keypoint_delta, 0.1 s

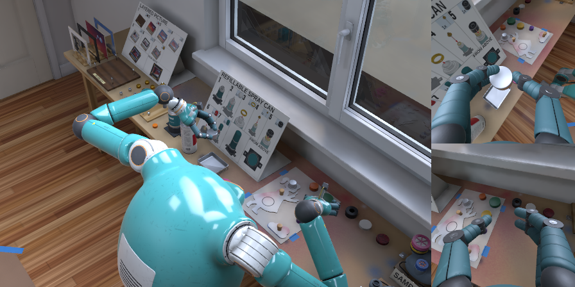R 358 1367 1188, 41 61 68, 86 0 -51, 39, tips 0 -29 145, 12 27 146, -12 28 146. L -31 1322 1506, 73 68 -11, -28 14 -95, 27, tips 0 23 145, 12 -14 144, -12 -28 147. Base. Camera 1562, -1 68 74, 100 1 0

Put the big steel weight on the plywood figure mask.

R499500500496499503504499498t500500500i500500500m500501500 L499500500504497515496501487t500490497i500500500m500517495 B499492505
